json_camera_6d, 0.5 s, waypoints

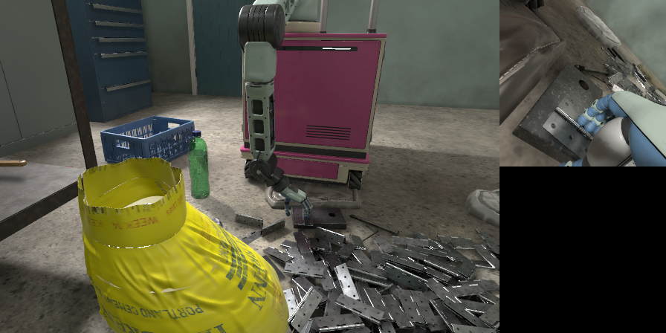R 166 163 1095, 7 93 36, 98 -1 -18, 48, tips 13 9 105, 18 70 105, 4 70 105, -10 70 102, -23 72 92. Camera 599, 0 -93 -38
{"arm": {"position": [0.166, 0.163, 1.095], "rotation": [0.164, -0.368, 0.915, 0.984, -0.009, -0.180], "gripper": 0.048, "thumb": [0.013, 0.009, 0.105], "index": [0.018, 0.070, 0.105], "middle": [0.004, 0.070, 0.105], "ring": [-0.010, 0.070, 0.102], "little": [-0.023, 0.072, 0.092]}}

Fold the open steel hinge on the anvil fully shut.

{"arm": {"position": [0.146, 0.167, 1.102], "rotation": [0.162, -0.369, 0.915, 0.953, -0.181, -0.242], "gripper": 0.040, "thumb": [0.013, 0.016, 0.104], "index": [0.018, 0.066, 0.105], "middle": [0.003, 0.068, 0.105], "ring": [-0.010, 0.064, 0.102], "little": [-0.023, 0.066, 0.092]}}
